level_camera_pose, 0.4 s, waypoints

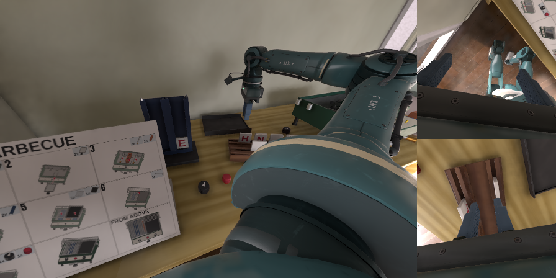R 155 261 528, 0 100 -1, 3 1 100, 25. L -399 83 -128, 0 100 0, 64 0 77, 110. Base. Head -50 36. Camera 1192, 0 59 81, 100 0 0
R539565382500600499503501600025 L400521218500600500564500577110 B500500500 E500500

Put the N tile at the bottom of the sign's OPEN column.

R567583387500600499515501599025 L400521218499600500564501577110
